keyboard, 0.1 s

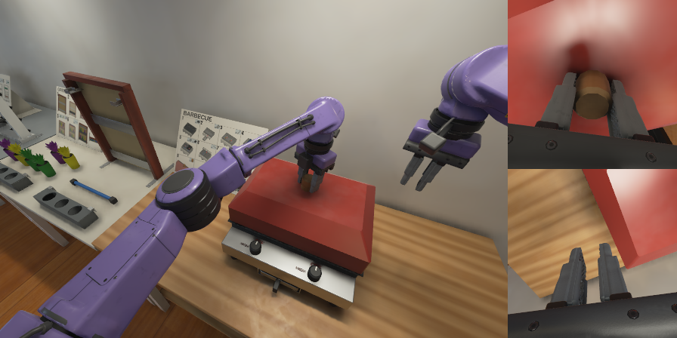R 342 316 327, 0 100 0, -76 0 65, 18. L 157 431 437, 0 100 0, 58 0 -82, 37. Base. Camera 1442, 0 65 76, 100 0 0

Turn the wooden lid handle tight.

L> s1 z17
